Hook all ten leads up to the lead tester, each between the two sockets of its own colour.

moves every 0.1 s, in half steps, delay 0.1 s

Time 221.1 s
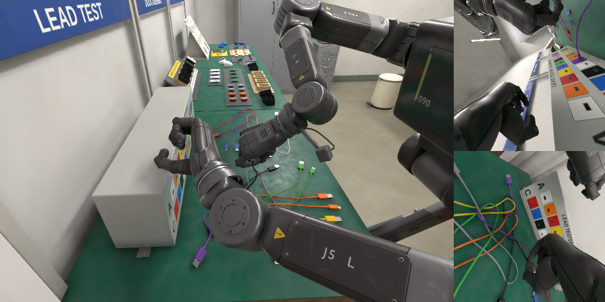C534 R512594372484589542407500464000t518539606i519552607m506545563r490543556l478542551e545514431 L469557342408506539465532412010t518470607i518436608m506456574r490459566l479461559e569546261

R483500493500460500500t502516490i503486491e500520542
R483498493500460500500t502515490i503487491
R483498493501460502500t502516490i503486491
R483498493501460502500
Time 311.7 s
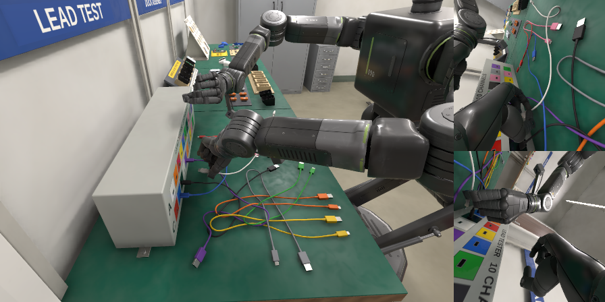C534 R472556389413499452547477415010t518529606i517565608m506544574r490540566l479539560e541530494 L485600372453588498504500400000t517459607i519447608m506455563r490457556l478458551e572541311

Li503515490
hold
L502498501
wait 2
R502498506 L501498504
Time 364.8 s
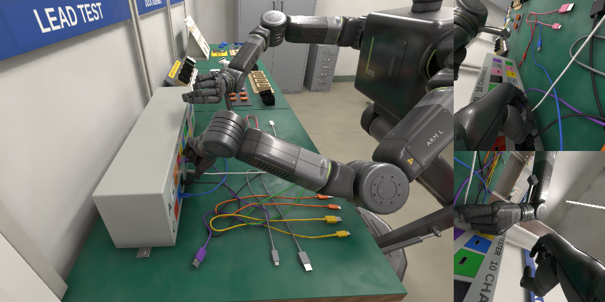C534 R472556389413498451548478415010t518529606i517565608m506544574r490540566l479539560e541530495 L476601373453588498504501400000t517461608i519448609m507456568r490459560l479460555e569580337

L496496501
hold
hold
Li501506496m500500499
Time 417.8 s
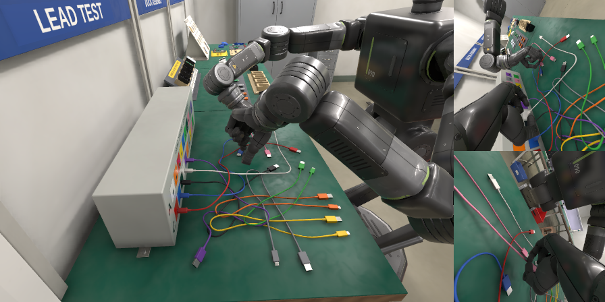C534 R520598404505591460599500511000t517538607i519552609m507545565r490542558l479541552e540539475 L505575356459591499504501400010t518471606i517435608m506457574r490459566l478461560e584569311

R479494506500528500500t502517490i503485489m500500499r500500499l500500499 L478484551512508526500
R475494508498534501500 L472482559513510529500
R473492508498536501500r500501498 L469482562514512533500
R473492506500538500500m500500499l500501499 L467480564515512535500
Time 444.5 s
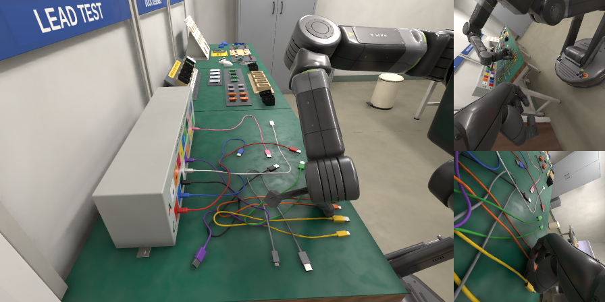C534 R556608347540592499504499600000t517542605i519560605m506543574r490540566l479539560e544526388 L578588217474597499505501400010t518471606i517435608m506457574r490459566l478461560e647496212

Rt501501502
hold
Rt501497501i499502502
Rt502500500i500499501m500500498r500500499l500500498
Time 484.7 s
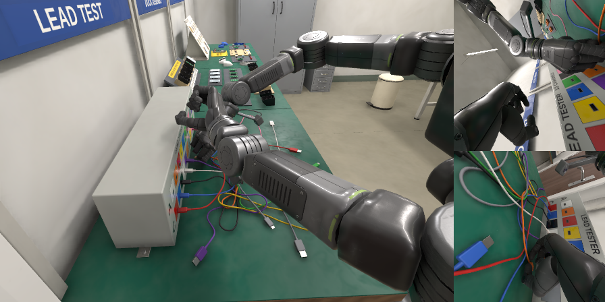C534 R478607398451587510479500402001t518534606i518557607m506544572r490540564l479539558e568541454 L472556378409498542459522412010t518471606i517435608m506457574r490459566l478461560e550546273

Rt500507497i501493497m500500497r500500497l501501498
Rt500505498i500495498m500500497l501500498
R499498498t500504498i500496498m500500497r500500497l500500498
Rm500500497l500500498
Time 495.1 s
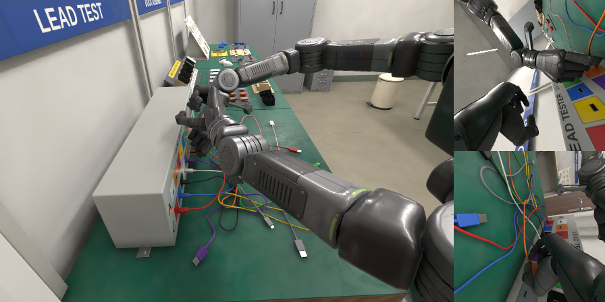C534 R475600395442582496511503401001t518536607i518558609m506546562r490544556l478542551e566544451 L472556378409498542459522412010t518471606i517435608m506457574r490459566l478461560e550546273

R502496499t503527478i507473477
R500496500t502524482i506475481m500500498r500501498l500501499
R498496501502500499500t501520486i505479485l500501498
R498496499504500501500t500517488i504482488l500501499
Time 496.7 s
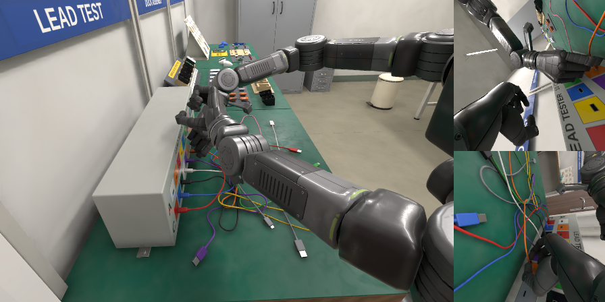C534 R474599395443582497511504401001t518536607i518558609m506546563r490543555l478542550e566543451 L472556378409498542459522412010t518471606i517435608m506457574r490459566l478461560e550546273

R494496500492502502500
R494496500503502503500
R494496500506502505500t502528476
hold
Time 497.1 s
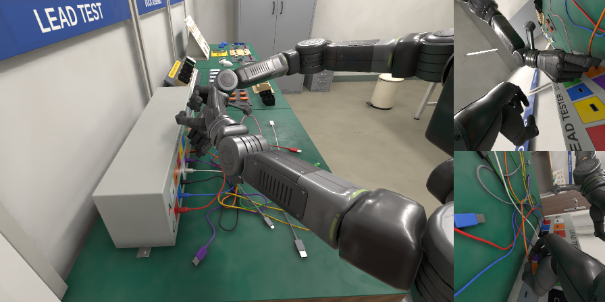C534 R474599395442582493510499401001t519537606i518559609m506546563r490543555l478542550e566545451 L472556378409498542459522412010t518471606i517435608m506457574r490459566l478461560e550546273

R496498499
hold
hold
R494496500499504504500t502527478i508468472
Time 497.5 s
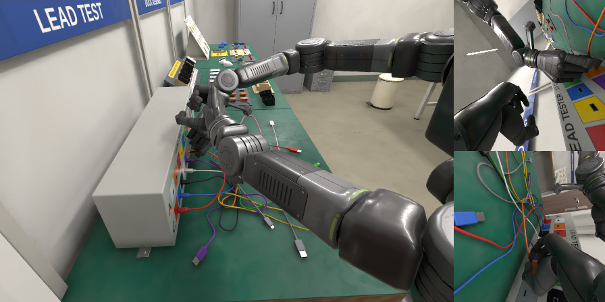C534 R474599395441581494510500400000t519538606i518560609m506546563r490543555l478542550e566545451 L472556378409498542459522412010t518471606i517435608m506457574r490459566l478461560e550546273

R492496500500504508500
R489496499500504508500
R485496500500502506500
R484496501499502504500t501526479i508467471
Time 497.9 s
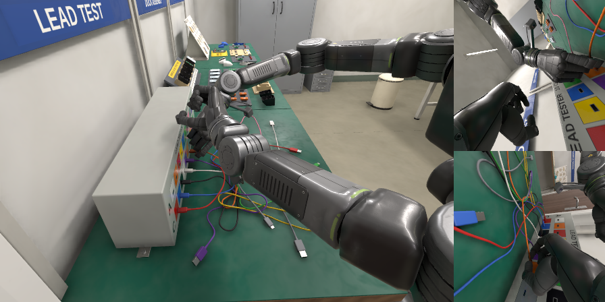C534 R473599395439579495508500400000t519539605i518561609m506546563r490543555l478542550e567545452 L472556378409498542459522412010t518471606i517435608m506457574r490459566l478461560e550546273

R485498500t503525480i508466472
R485496500
R484496503
hold
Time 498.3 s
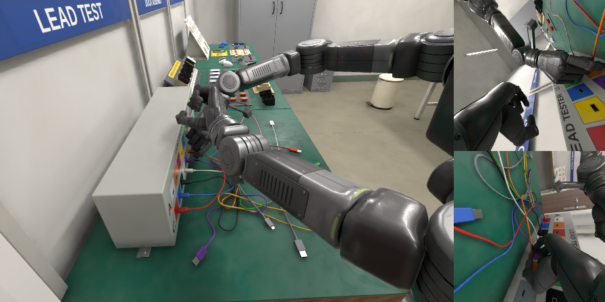C534 R472599395438578495508500400000t521543602i518565610m506546563r490543555l478542550e567546451 L472556378409498542459522412010t518471606i517435608m506457574r490459566l478461560e550546273

Rt502521483
Rt501513491i508467475
Rt501513492i508467476
hold
hold
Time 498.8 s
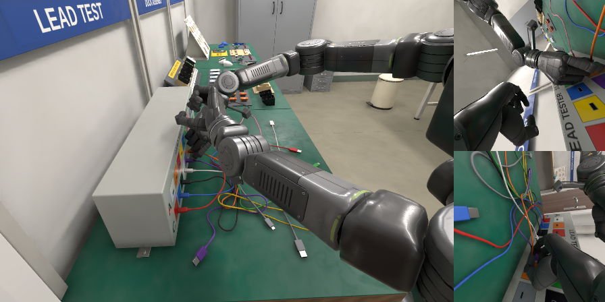C534 R472599394438578494508500400000t521550598i518562607m506546563r490543555l478542550e566546451 L472556378409498541459523412010t518471606i517435608m506457574r490459566l478461560e550546273

hold
R499498511
R505498511
R510500512501502498500
R512500511502502493500
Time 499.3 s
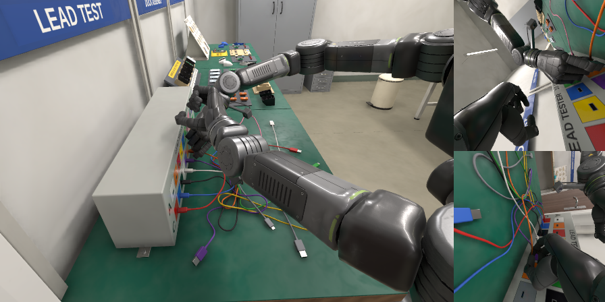C534 R473599395438578495508500400000t521550598i518561608m506546563r490543555l478542550e567546452 L472556378409498542459523412010t518471606i517435608m506457574r490459566l478461560e550546273

R514498506501500489500t501514490
R519498501502500485500t500512492i507470478m500500499
R516498499501500483500t500508495i506473482m500500498r499501498l500501499
R515500500501500483500t499503500i505477485
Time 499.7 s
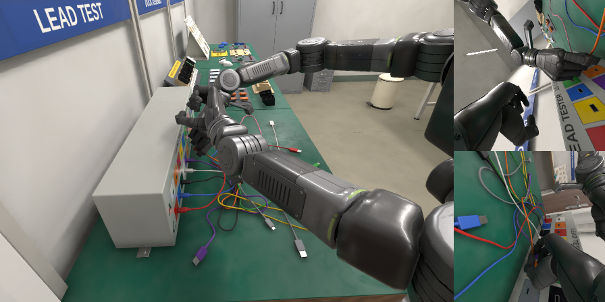C534 R475600397444583496507500400000t521550597i518558609m506546562r490543555l478542550e567544452 L472556378409498542459522412010t518471606i517435608m506457574r490459566l478461560e550546273

R508500500500500487500t498501502i504481488e489490491
Ri504483488r500500501
Rm500500501l500499501
Rt498502502i504485489
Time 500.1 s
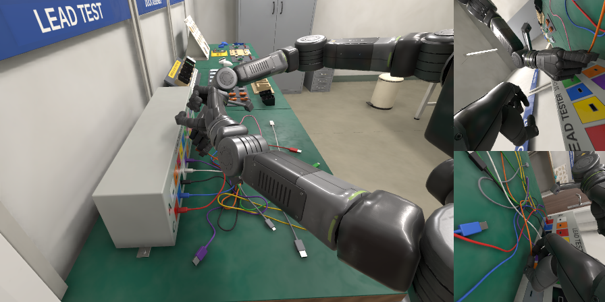C534 R477600397450587496507500400000t521548598i518556610m506546561r490544555l478543549e566543451 L472556378409498542459523412010t518471606i517435608m506457574r490459566l478461560e550547273

R504496499t498499504i503488492m500499502r500499501l501499502
Rt497496505i502491493m500499503r500499502l501499502
Rt497494506i502493495m500499504r500499503l501499503
Rm500499505r500499504l501499503
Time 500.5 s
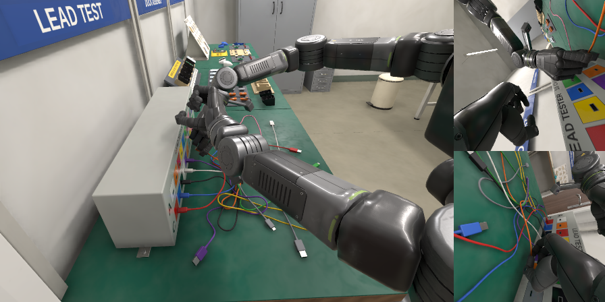C534 R477600397450587496507500400000t521547599i518556610m506544564r490543557l478541552e566542451 L472556378409498542459522412010t518471606i517435608m506457574r490459566l478461560e550546273

Rm500499504r500499504l501499503
Rt497497504i501493494m500500503
Ri501492494
Rt498498504
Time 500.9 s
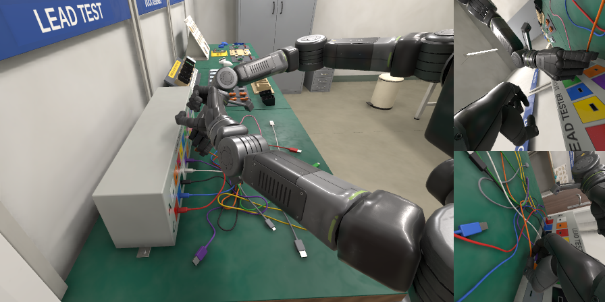C534 R477600397450587496507500400000t520546600i518555611m506544568r490541561l479540555e566542451 L472556378409498542459522412010t518471606i517435608m506457574r490459566l478461560e550546273

Rt498499503i502491493r500500499
Rt498500503i502490492m500500499
R506502505501502498500
R511508515502502491500t499501502i503488491r500500499l500500499
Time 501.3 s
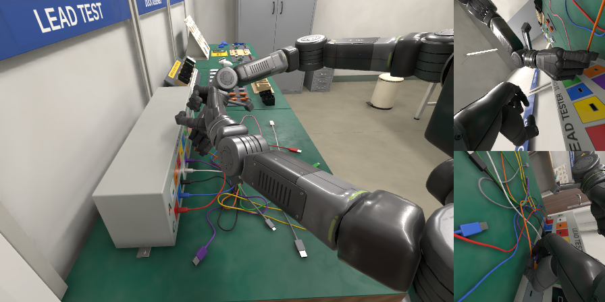C534 R477600397450587496507500400000t520546600i518555611m506544568r490542560l479540555e566542451 L472556378409498542459522412010t518471606i517435608m506457574r490459566l478461560e550546273

R513512523500504487500
R514514527500504487500t499502501i503487490m500500499r500500499l500501499
R513514521501504489500
R510514514t499503500i503486489m500500498r500501499l501501499
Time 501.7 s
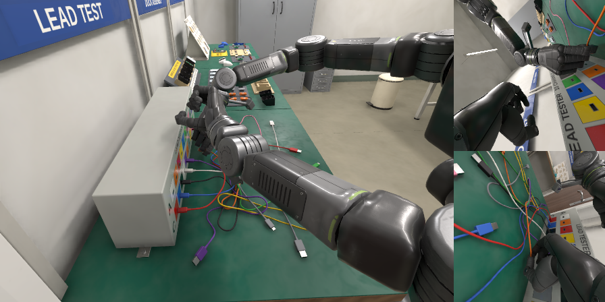C534 R479603402457590498505500400000t520546601i518555611m506544567r490542560l478540554e567543452 L472556378409498542459522412010t518471606i517435608m506457574r490459566l478461560e550546273

R506514506
R503512503t499504500i503485488r500500498
R501510502
R502510499t499505499i503484487m500501499r500500499l500500499
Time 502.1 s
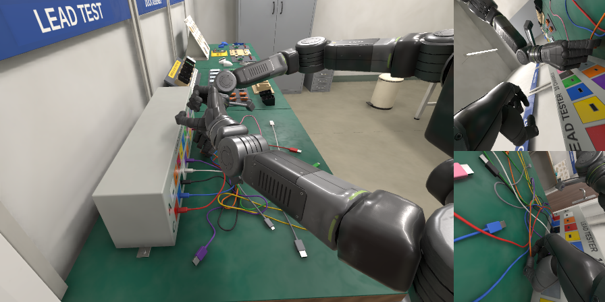C534 R480606403459591498504500400000t521547600i519555611m506544566r490542558l479541553e567544452 L472556378409498542459522412010t518471606i517435608m506457574r490459566l478461560e550546273

R502510501499500498500
Rt499506499i504483487
Rt499507498i504482486
R502506499502500499500i504482486m500500501l500500501
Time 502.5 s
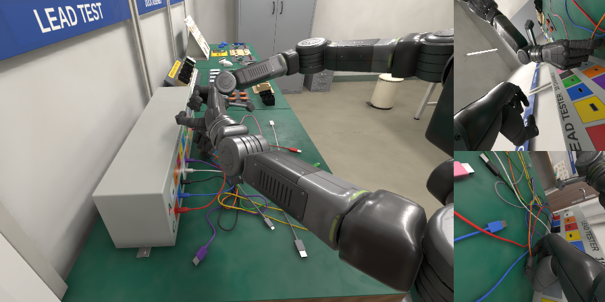C534 R480607403459591498504499400000t520547600i518555611m506545565r490542558l478541552e567545452 L472556378409498542459523412010t518471606i517435608m506457574r490459566l478461560e550546273

Rt500508498i505481485r500500501
Rt500508497
Rm500499501
Rt499502501i503488490m500499503r500500502l501500502
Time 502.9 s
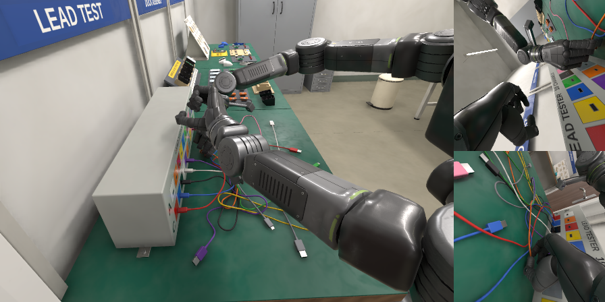C534 R480607403459591498504500400000t520547600i518555611m506545565r490542559l478541553e567545452 L472556378409498542459522412010t518471606i517435608m506457574r490459566l478461560e550546273

Rt498491505i501500495m500499505r500500503l500500502
Rt497484508i499508497r500498506l501498504
R502506499t497482509i499509498l500499503
Rt497482507i499508498m500500502
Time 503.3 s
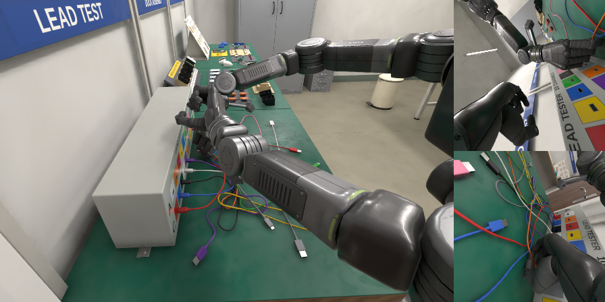C534 R480608404459591498504500400000t519538605i518559607m506543570r490541563l479540557e567545452 L472556378409498542459522412010t518471606i517435608m506457574r490459566l478461560e550546273

Rt499492501i499506500m500500502r500500502l500500502
Rm500500502
Ri500499501m500500503
Rt501501499i500498500m500500502
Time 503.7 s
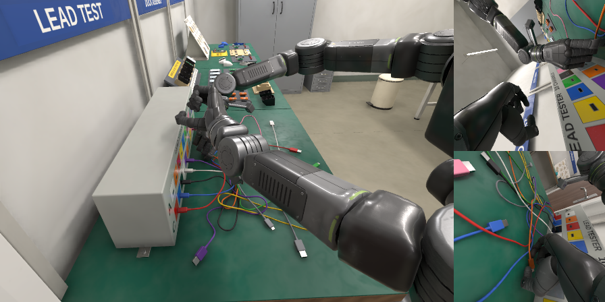C534 R480608403459591499504500400011t517529606i518566607m506543573r490540566l478540559e567545452 L472556378409498542459523412010t518471606i517435608m506457574r490459566l478461560e550546273

Rt502510496i502491497m500500499r500500498l501500499
Rt502519492i503484492m500500497r500500497l501500497
R502496499t502518492i503485492m500500497r500500497
R502482499t501509496i501492497m500500497r500500497l501500497
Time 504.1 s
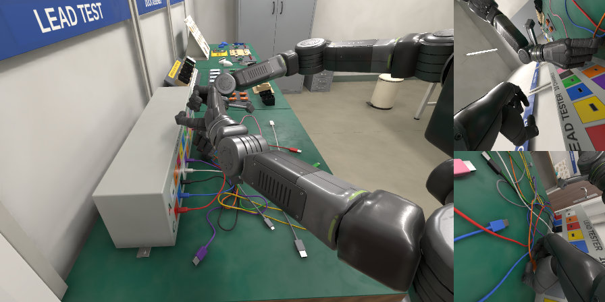C534 R480608403460591499504500400000t518537603i519558604m507543572r490540564l479540558e567545452 L472556378409498542459522412010t518471606i517435608m506457574r490459566l478461560e550546273

R501470498500502500500t500501501i500499502m500500497r500500497
R503470497500508500500t499497503i499502504m500500497r500500497l500500498
R503476497500512500500t499495503i499504503m500500497r500500497l500500498
R503482497500516500500t499498502i499501502m500500497l500500498
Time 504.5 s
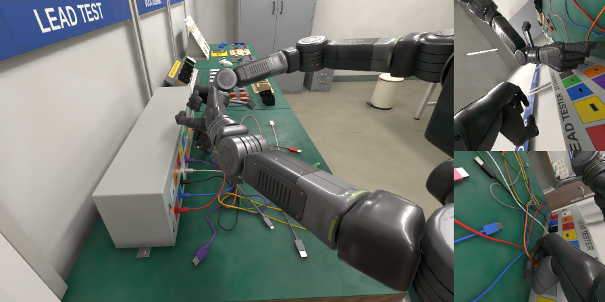C534 R480604403460591500501500400000t518540604i519556606m507543568r490540560l479540554e567543453 L472556378409498542459523412010t518471606i517435608m506457574r490459566l478461560e550546273

R501484498500516500500m500501498r500501499l500501499
R501486496500518500500m500501500r499502500l500501501e504482505
R501486496501518502500m500500502r499501501l500500502
R503488497501518502500m500500503r500500502
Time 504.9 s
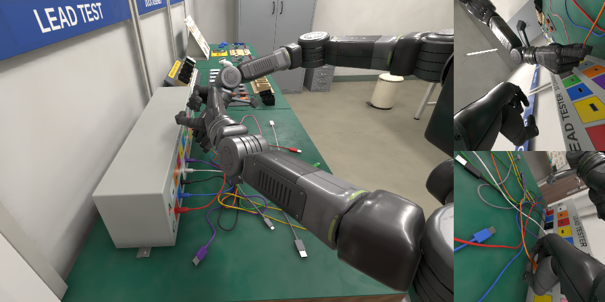C534 R480602403460592504489500401000t518538606i518557608m507544566r490541559l479541554e569541454 L472556378409498542459522412010t518471606i517435608m506457574r490459566l478461560e550546273

R504488499500516500500m500500503r500500502l500499502
R503486497500516500500m500500503r500500502
R503486495500518500500i500499500r500500502l501500502
R503486495500518500500t500500501m500500502
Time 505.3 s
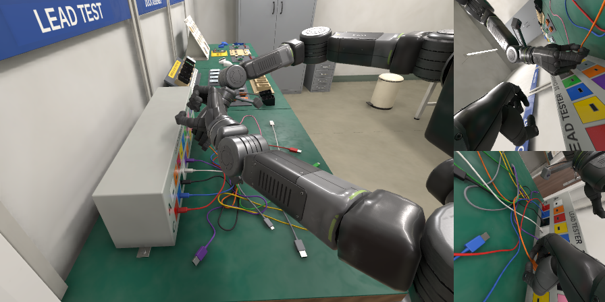C534 R480600403460591509477500403000t518538606i518557608m507544570r490541562l478540556e570538456 L472556378409498542459522412010t518471606i517435608m506457574r490459566l478461560e550546273

R503486497500518500500r500500501
R503488497500516500500r500500501l500500501
R503488497500518500500t500501499m500500501
R503488497502518499500
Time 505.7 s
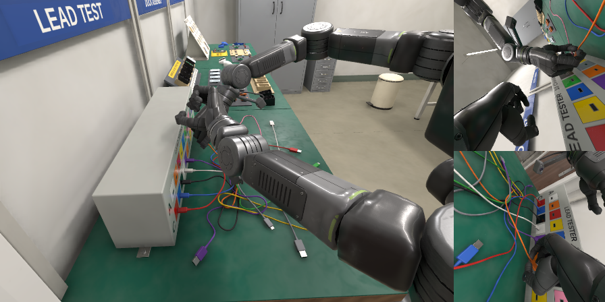C534 R481598403462591514466500406000t518537607i518557608m507544571r490541563l479540557e571535456 L472556378409498542459522412010t518471606i517435608m506457574r490459566l478461560e550546273

R501486496501516502500e497478497
R501486496501514502500
R503488497500512500500
R503494497500508500500r500500501
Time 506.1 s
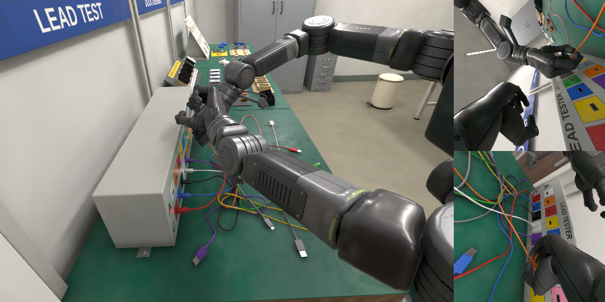C534 R481595403463591518456500410000t518538606i518557608m507543572r490541564l479540558e571531456 L472556378409498542459522412010t518471606i517435608m506457574r490459566l478461560e550546273

hold
hold
hold
R502518501
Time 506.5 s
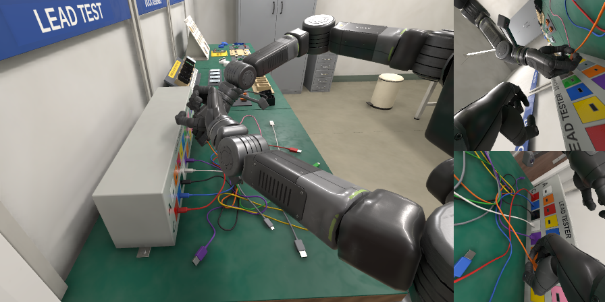C534 R481595403464591519453500412000t518538606i518557608m507543572r490541564l479540558e571530456 L472556378409498542459522412010t518471606i517435608m506457574r490459566l478461560e550546273

R504538505
R502548506
R501540504
R502528501
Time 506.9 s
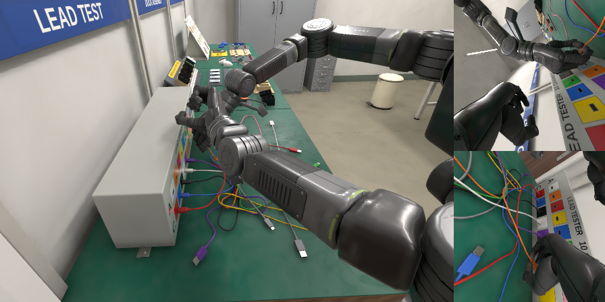C534 R481603404464591519453500411000t518538606i518557608m507543572r490541564l479540558e570533456 L472556378409498542459522412010t518471606i517435608m506457574r490459566l478461560e550546273

R502518501
R502516501
R502514499
R502508499
